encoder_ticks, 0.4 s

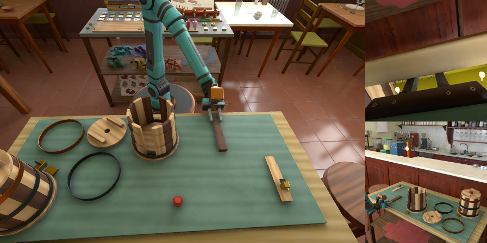R joints -69 -3 139 -119 57 142, 422 482 26, 92 36 -12, -37 93 0, 36. Base. Camera 1002 485 661, -62 -18 -76, -32 95 3
1264,2014,3629,697,2691,3664,36,0,0,2048

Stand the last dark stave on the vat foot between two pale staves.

1264,2002,3621,709,2680,3643,0,0,0,2048
